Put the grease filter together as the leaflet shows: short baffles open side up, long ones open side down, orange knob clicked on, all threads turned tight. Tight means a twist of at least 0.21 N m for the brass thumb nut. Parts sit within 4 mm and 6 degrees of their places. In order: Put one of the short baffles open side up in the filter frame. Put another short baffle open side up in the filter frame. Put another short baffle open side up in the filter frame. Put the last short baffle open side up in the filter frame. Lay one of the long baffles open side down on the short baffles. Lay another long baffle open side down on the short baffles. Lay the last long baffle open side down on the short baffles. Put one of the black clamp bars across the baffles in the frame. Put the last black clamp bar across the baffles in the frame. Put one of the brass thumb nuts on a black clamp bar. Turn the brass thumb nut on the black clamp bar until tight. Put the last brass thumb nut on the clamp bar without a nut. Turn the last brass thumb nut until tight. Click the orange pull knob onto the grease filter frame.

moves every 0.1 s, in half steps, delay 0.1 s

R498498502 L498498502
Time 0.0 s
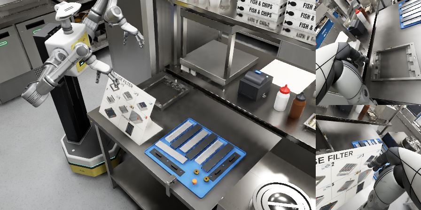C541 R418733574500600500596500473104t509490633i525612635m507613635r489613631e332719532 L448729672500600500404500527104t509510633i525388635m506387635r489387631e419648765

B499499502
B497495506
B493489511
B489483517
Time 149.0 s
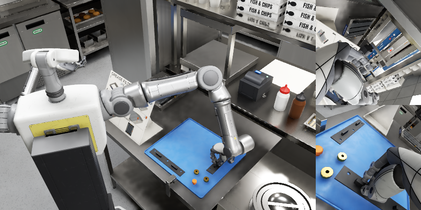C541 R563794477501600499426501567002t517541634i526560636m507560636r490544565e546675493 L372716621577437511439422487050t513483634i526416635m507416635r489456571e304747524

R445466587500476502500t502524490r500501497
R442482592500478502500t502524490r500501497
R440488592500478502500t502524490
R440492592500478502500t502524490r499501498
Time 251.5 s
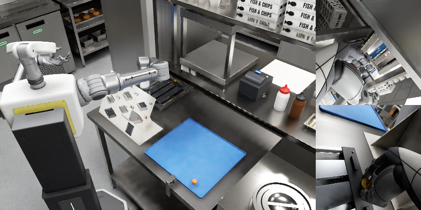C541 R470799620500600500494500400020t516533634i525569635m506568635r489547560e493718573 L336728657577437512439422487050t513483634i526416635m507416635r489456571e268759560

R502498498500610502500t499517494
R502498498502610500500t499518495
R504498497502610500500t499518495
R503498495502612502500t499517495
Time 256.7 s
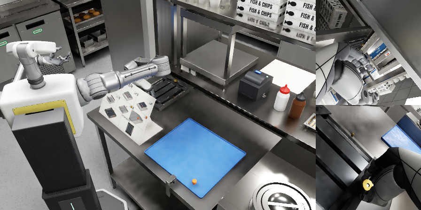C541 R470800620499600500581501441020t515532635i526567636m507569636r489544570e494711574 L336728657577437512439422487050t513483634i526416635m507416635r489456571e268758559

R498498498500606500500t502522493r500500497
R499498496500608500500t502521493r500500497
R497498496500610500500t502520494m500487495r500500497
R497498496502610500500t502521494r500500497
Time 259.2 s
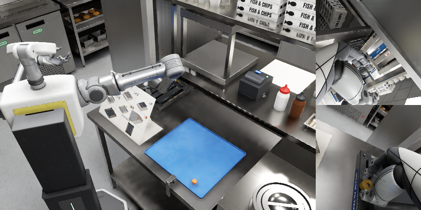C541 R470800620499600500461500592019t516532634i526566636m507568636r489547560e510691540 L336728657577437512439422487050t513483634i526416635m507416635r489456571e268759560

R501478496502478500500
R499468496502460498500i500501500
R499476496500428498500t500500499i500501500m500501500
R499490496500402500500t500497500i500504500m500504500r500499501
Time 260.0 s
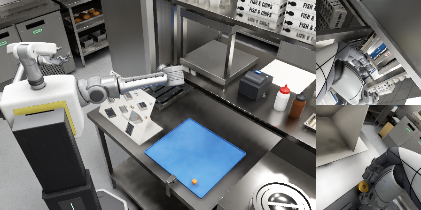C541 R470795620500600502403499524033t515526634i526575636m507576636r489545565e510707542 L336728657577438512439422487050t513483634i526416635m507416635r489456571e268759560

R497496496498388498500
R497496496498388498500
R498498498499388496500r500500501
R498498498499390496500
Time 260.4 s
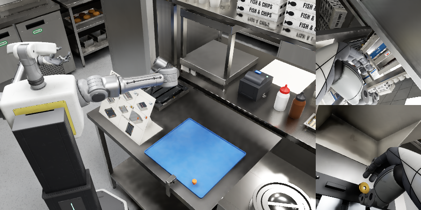C541 R470795620499600501417500444035t514525634i526576636m507577636r489544571e503717558 L336728657577437512439422487050t513483634i526416635m507416635r489456571e268759560

R498496498499388496500
R498496498499388496500
R496496499499390496500
R498496498499390496500e479468537
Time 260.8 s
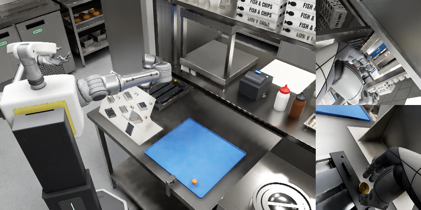C541 R470796620499600501486501401035t514525634i526576636m507577636r489544571e496718570 L336728657577437512439422487050t513483634i526416635m507416635r489456571e268759560

R498496498500388498500
R500494498500388498500
R499496496500390498500
R497496496500404498500
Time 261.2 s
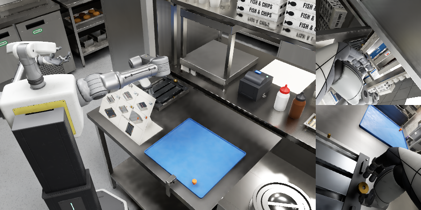C541 R470796620499600501563501423035t514525634i526576636m507577636r489544571e494711574 L336728657577437512439422487050t513483634i526416635m507416635r489456571e268759559

R497498496500444498500
hold
hold
R498510502t500501500i500498500m500498500
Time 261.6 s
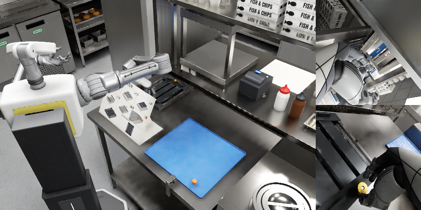C541 R470795620499600500591501459035t514525634i526576636m507577636r489544571e496706572 L336728657577437512439422487050t513483634i526416635m507416635r489456571e268759560

R496518503502502498500t501505500i500495500m500495500
R496518501502504498500t501508500i500492500m500492500
R498510498t502510500i500490500m500490500
R499504496500504500500t502510500i500494499m500494499
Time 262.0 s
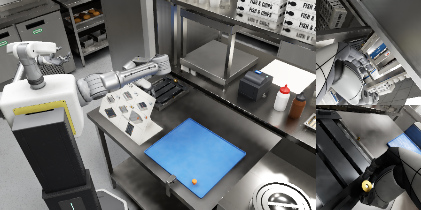C541 R470799621500600500590500457026t515529634i526571636m507572636r489544571e494709574 L336728657577437512439422487050t513483634i526416635m507416635r489456571e268759560

R499500496500506500500t500499500i500496500m500500499
R498500498500514500500t501508497i499496498m499495497r500500499
R498500498500530500500t502515495i498493498m499491497r500500497
R498498498500562500500t502519494i498491497m499488496
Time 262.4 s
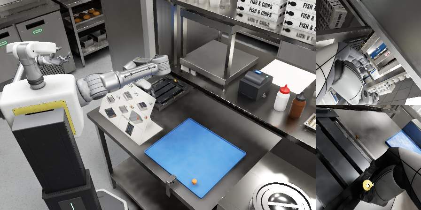C541 R470799621501600500588500452021t515532635i526566636m507570636r489544571e494710574 L336728657577437512439422487050t513483634i526416635m507416635r489456571e268759560

R499498496500592500500t502520494i498490497r500500497
R497498496502608502500t501518494i499491497r500500497
R497498496502610502500t502520494i498491497r500500497
R497498496500608502500t501519494r500500497
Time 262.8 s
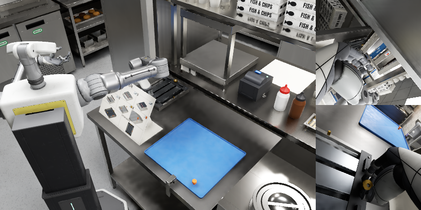C541 R470800621501600500543500410018t516533634i526566636m506569636r489544567e492716575 L336728657577437512439422487050t513483634i526416635m507416635r489456571e268759560

R498498498500608500500t501519494r500501497
R498498498502610500500t501519494r500501497
R498498498502608502500t501519494r500501497
R500498498502608502500t501519494r500501498
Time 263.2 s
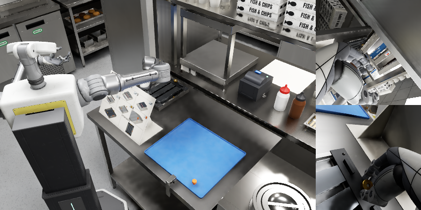C541 R470800620501600500463500407018t516533634i525566636m506569636r489544563e495720570 L336728657577437512439422487050t513483634i526416635m507416635r489456571e268759560

R498498498502610502500t501519494i499490497
R500498498502610502500t501519494r500501499
R500498498502608500500t501519494r500501499
R500498498502608500500t501519494
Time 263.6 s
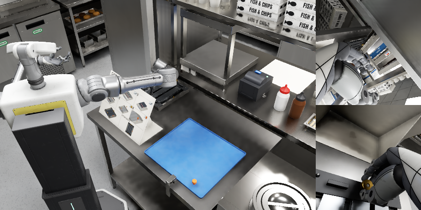C541 R470800620500600500406500465018t516533634i526566636m506569636r489546561e503718556 L336728657577437512439422487050t513483634i526416635m507416635r489456571e268759560

R500496498504610501500t501519494
R500496498504610499500t501519494
R500498498504606499500t501519494
R500498498504588499500t500518494i497489496
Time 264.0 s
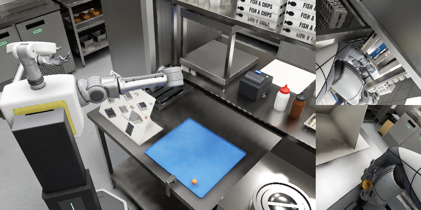C541 R470800620500600499411501545018t516534634i527566636m506569636r489546560e510706541 L336728657577437511439422486050t513483634i526416635m507416635r489456571e268758560

R500496498502568500500t500519494
R500498498502558500500t500519494
R500496498502548500500t500519494
R501496496502526498500t501519493
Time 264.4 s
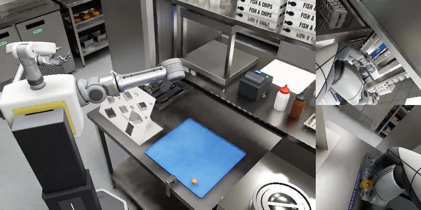C541 R470800621500600499450500587018t516533634i527566635m506568636r489546560e510694539 L336728657577437512439422487050t513483634i526416635m507416635r489456571e268758560

Rt500519493
Rt500519493
R501496496t500520494
Rt500519494
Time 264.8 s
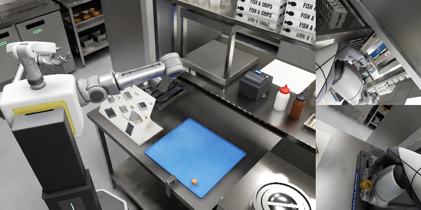C541 R470800621500600500461500592018t516533634i527566635m506568636r489546560e509690542 L336728657577437512439422487050t513483634i526416635m507416635r489456571e268758560

Rt500519494
Rt500512497i498494498m500494498
R501496496502496500500t500502500i500499500m500499500
R501490496502488500500t500499500i500501500m500501500
R501476496500476498500
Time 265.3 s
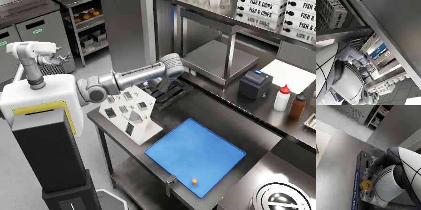C541 R470799621500600500460499592020t515532634i527567636m506569636r489546560e509690541 L336728657577437512439422487050t513483634i526416635m507416635r489456571e268759560

R499468494500456498500t500500499i500500499m500501499
R497478495500424500500t500500499i500500499m500501500
R499492494500400500500t499496500i500506500m500504500r500499503
R499498496500390500500t499493500i499509500m500507500r500498506
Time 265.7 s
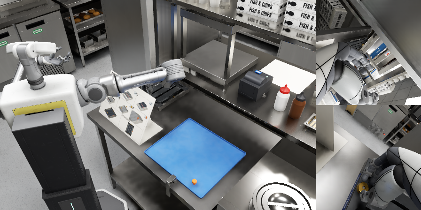C541 R470795621500600500426500567022t515531634i527568635m506570636r489546560e511695537 L336727657577437512439422486050t513483634i526416635m507416635r489456571e268758560

R498498498500388500500t499495501m501506500r500497507
R497498496498388498500m501503500r500499506
R497498496498388498500r500500505
R497498496498388498500r500500503
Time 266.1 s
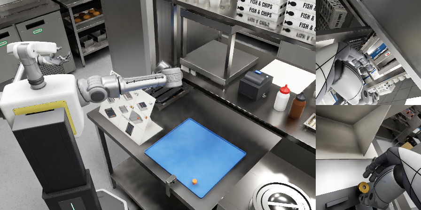C541 R470795621500600501400500491035t514525634i526576635m507576636r489544568e508711546 L336728657577437512439422487050t513483634i526416635m507416635r489456571e268758560

R497498496497388496500r500500502
R496496499499388496500
R496496499499388496500
R498496498499388496500
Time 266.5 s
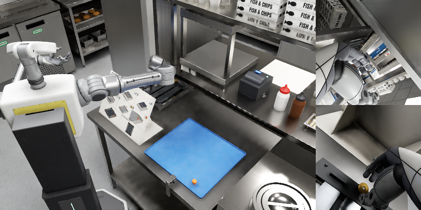C541 R470795621499600502440501420035t514525635i526576635m507576636r489544571e500718563 L336728657577437512439422487050t513483634i526416635m507416635r489456571e268759560

R498496498499388496500
R498496498499390496500e473482545
R498496498499388496500
R500496498499388496500e487470525
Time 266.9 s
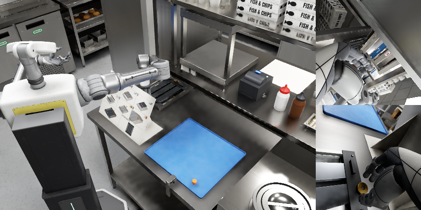C541 R470795621499600501518501402035t514525635i526576635m507576636r489544571e494716573 L336728657577437512439422487050t513483634i526416635m507416635r489456571e268758559

R500496498499388496500
R500496498499390496500
R498496498500406498500
R498496498502448498500
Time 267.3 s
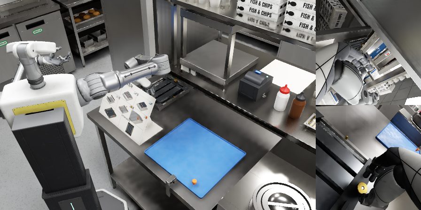C541 R470795620500600500584500446035t514525635i526576635m507576636r489544571e494709574 L336728657577437512439422487050t513483634i526416635m507416635r489456571e268758559

hold
R500498498500500500500
hold
hold
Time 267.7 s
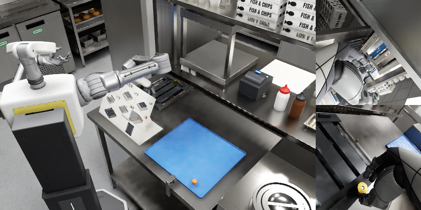C541 R470795621500600500591500458035t514525635i526576635m507576636r489544571e495707573 L336728657577437512439422487050t513483634i526416635m507416635r489456571e268758560

R498510498t501504500i500499501m500497500
R498520500500502500500t501508500i500495501m500493500
R498518502t502510500i500492500m500490500
R498512500500502500500t502510500i500489500m500489500
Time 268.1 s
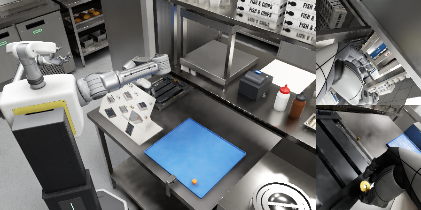C541 R470798621500600500591500458026t515530635i526573636m507571636r489544571e494708574 L336728657577437512439422487050t513483634i526416635m507416635r489456571e268758560

R498506498500504500500t500499500i500493500m500499500
R500500498502506500500t501504499i499499500m500497499
R500500498502514500500t501512496i499497498m500494497r500500499
R498500498500530500500t502520494i498493497m499490496r500500497
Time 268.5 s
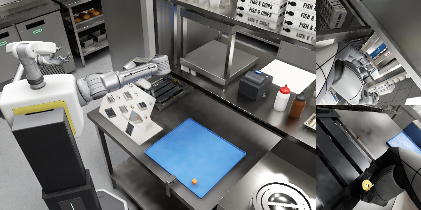C541 R470799621500600500589500454021t515531635i526568636m507568636r489544571e494710574 L336728657577437512439422487050t513483634i526416635m507416635r489456571e268758560

R498498498500562500500t502522493i498491497m499489496
R500498498500594500500t502523493i498490497r500500497
R499498496500608500500t502520494r500500497
R499498496500610500500t502522493m500488495r500500497
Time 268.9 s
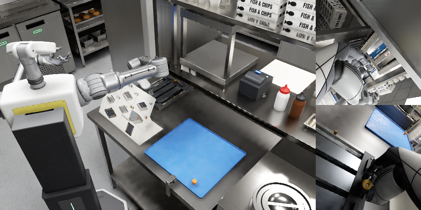C541 R470800621500600500552500415018t516533635i526568636m506568636r489544567e492714576 L336728657577437512439422487050t513483634i526416635m507416635r489456571e268758560

R499498496502608502500t502522493r500500497
R499498496502608502500t502522493m500489495r500501497
R499498496502610500500t502522493r500501497
R497498496500610500500t502522493r500501497
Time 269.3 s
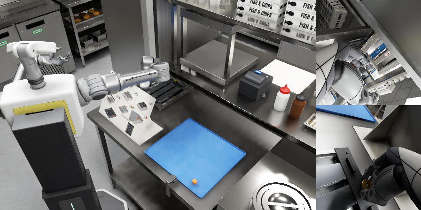C541 R470800621500600500473500404018t516533635i526568636m506568636r489544563e493719573 L336728657577437512439422487050t513483634i526416635m507416635r489456571e268758559

R497498496502608502500t502522493
R498498498502608502500t502522493r500501498
R497498496502610502500t502522493
R497498496502610502500t502522493r500501499
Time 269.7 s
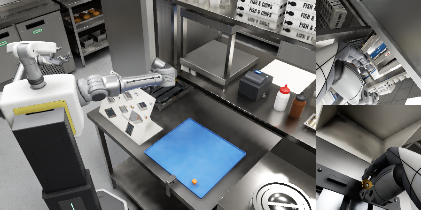C541 R470800621501600499411500455018t516533635i526568636m507567635r489546561e501719561 L336728657577437511439422487050t513483634i526416635m507416635r489456571e268758560

R498498498502610502500t502522493
R498496498502608500500t501522493
R498496498504608499500t501522493
R498498498504606499500t501522493
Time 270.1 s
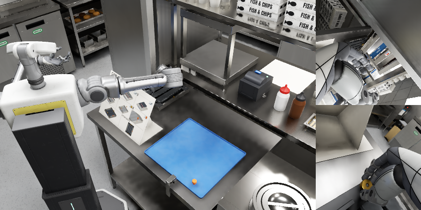C541 R470800621501600499406501535018t516533635i526568636m507567635r489546560e509710544 L336727657577437511439422487050t513483634i526416635m507416635r489456571e268758560

R498496498504586501500t501522493
R498496498502564502500t501522493i498490497m500490496
R498498498502556500500t501522493
R498498498502550500500t501522493
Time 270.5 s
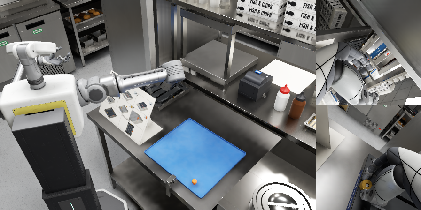C541 R470800621500600499444500583018t516533635i526567635m507567635r489546560e511697539 L336728657577437512439422487050t513483634i526416635m507416635r489456571e268758560

R500496498502530500500t501522493
Rt501522493
Rt501522493
Rt501522493
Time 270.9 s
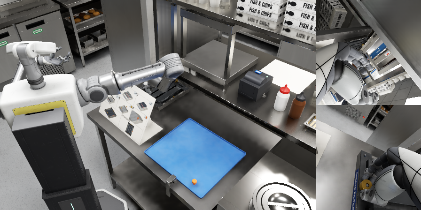C541 R470800621500600500461500592018t516533635i526567636m507567636r489546560e509690542 L336728657577437512439422487050t513483634i526416635m507416635r489456571e269758560

Rt501517495i498492498m500492497
Rt500506499i499497499m500497499
R499494496500494498500t500499500i500500499m500501500
R499480496500482498500i500501500
R499468496500464500500
R499474496500434500500t500500499i500501500m500501499
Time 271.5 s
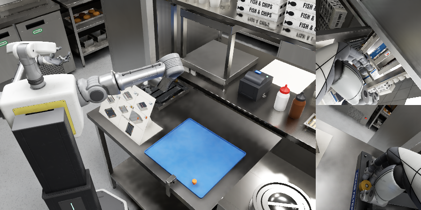C541 R470798622501600500455500590023t515530635i526569635m507569636r489546560e509690541 L336728657577437512439422487050t513483634i526416635m507416635r489456571e268758560

R501488496500406500500t500498500i500503500m500503500r500499502
R502496498500392500500t499495500i500506500m500506500r500499506
R500498498500390500500t499494500i500506500m500506500r500499507
R498500498498390500500r500499506
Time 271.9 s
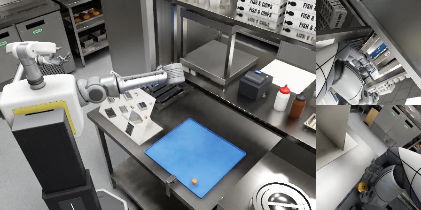C541 R470795621501600501411500546027t515529635i526572636m507572636r489545562e510703540 L336727657577437512439422486050t513483634i526416635m507416635r489456571e268758560

R495498497498388498500r500499505
R495496497498388498500i499501500r500499504
R498496498498390498500
R498498498497390496500
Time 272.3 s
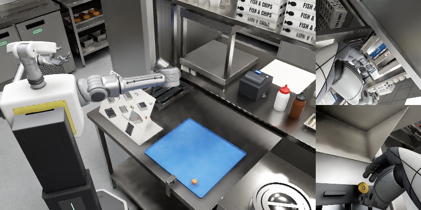C541 R470795621499600502406500466035t514525634i526576635m507576635r489544570e505715554 L336728657577437512439422487050t513483634i526416635m507416635r489456571e268758560

R498498498497388496500t500501500
R498496498497388496500
R496496499499388496500
R496496499499388496500
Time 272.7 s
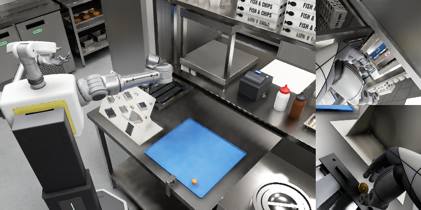C541 R470795621499600501461500408035t514525634i525576635m507576635r489544571e496719569 L336728657577437512439422487050t513483634i526416635m507416635r489456571e268758559

R498496498499388496500e478470539
R500496500500390498500
R500494500500390498500
R500496498500390498500
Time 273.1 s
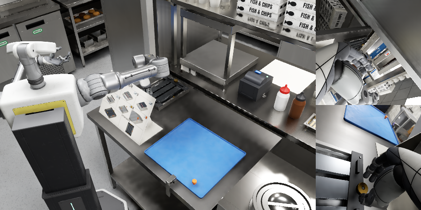C541 R470795621499600500542501409034t514526634i525576635m507576635r489544571e493713575 L336728657577437512439422487050t513483634i526416635m507416635r489456571e268759559

R498496498502396498500
R498496498502436498500
R497496496500478498500
hold
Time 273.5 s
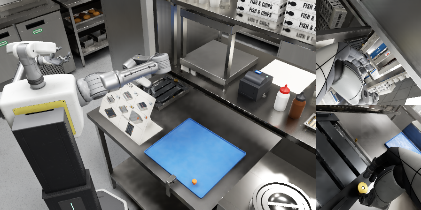C541 R470795621500600500590500457034t514526634i525576635m507576635r489544571e495707574 L336727657577437511439422486050t513483634i526416635m507416635r489456571e268759560

hold
R498510500t500503500i500498500m500498500
R498522500502502500500t501506500i500495500m500495500
R498520500500504500500t501509500i500491500m500492500
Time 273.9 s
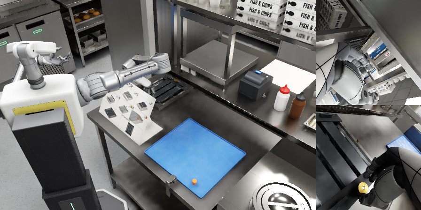C541 R470796621500600500591500459033t515526634i525576635m507576635r489544571e494707574 L336728657577437512439422487050t513483634i526416635m507416635r489456571e268758560

R500512498500504500500t502510500i500490500m500490500
R500504498500504500500t500499500i500495500m500495500
R500500498500506500500t500505498i500499499m500498499
R498500498500514500500t501514495i499496498m500496497r500500498
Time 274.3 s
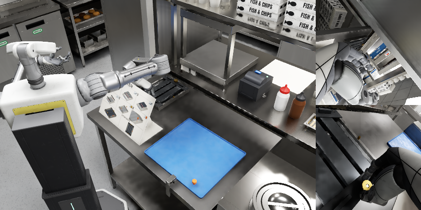C541 R470799622500600500590500456021t515531635i526568636m507569636r489544571e494709575 L336728657577437512439422487050t513483634i526416635m507416635r489456571e268758560

R498500498502530500500t502522493i499493497m499493496r500500497
R498498498502562500500t502521493i499491497m499491496r500500497
R500498498500592502500t502520493r500500497
R500498498500608502500t502519494r500500497
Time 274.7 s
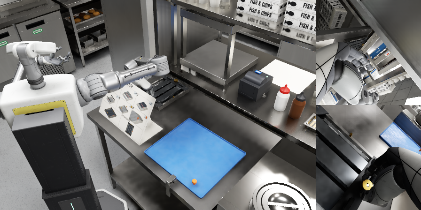C541 R470800622500600500575500434019t516534634i526568635m506569635r489544568e492712576 L336728657577437512439422487050t513483634i526416635m507416635r489456571e268758560

R499498496500610500500t502519494i498491497r500500497
R499498496500608500500t501518494r500500497
R497498496500608502500t501519494r500501497
R497498496502610502500t501519494r500501497
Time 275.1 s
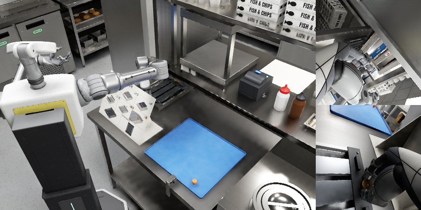C541 R470800622500600500504500400018t516534634i526568635m506569635r489544564e492718575 L336728657577438512439422487050t513483634i526416635m507416635r489456571e268759560

R497498496502610500500t501519494
R497498496502608500500t501519494r500501498
R498498498502608502500t501519494
R498496498502610502500t501519494r499501499
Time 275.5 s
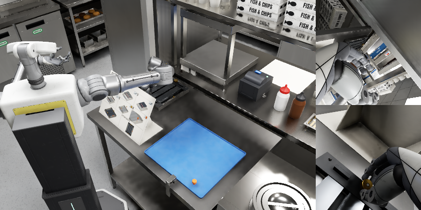C541 R470800622501600500429501430018t516534634i526568635m506569635r489545561e498720565 L336728657577437512439422487050t513483634i526416635m507416635r489456571e268759559

R498496498502610502500t501519494
R498498498502608502500t501519494
R500496498502608502500t501519494r500501500
R500496498502608502500t501518494i498490497
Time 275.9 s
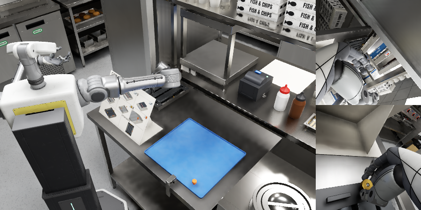C541 R470800622501600500400501505018t516534634i526568635m506569635r488546560e507713548 L336728657577437511439422487050t513483634i526416635m507416635r489456571e268758560

R500496498502604500500t501518494
R500496498502584500500t501518494
R500498498502562500500t501518494i497490497
R498498498502550500500t501518494
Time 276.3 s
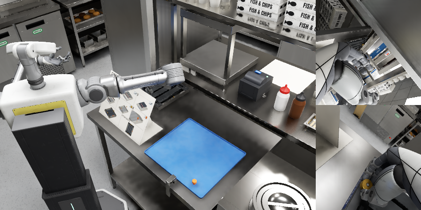C541 R470800622500600499431501572018t516534634i527568635m506569635r489547560e511700539 L336728657577437512439422486050t513483634i526416635m507416635r489456571e268758560

R498498498502548500500t501516495i498491497
R500496498502536500500t501518494i498490497
Rt501519494
R501496496t500516495i498492497m501493497
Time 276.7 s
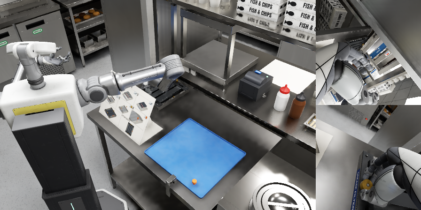C541 R469800622500600500459500591019t516534634i526568635m506569635r489547560e509691542 L336728657577437512439422487050t513483634i526416635m507416635r489456571e269758560

R501496496500500500500t500514496i498493498m501494498
Rt500515495i498491497m500492497
Rt500513496i498492498m500493498
Rt500513497
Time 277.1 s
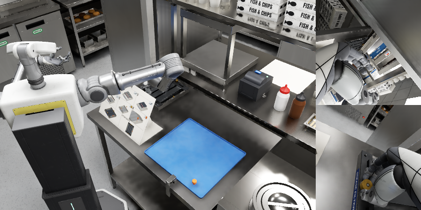C541 R470800622500600500460500592019t516533634i526568635m507569635r489547560e509691542 L336728657577437512439422487050t513483634i526416635m507416635r489456571e268758560

Rt500513497
Rt500513497
R501496494t500513496i499493498
Rt500513496
Rt500513496
Rt500513496
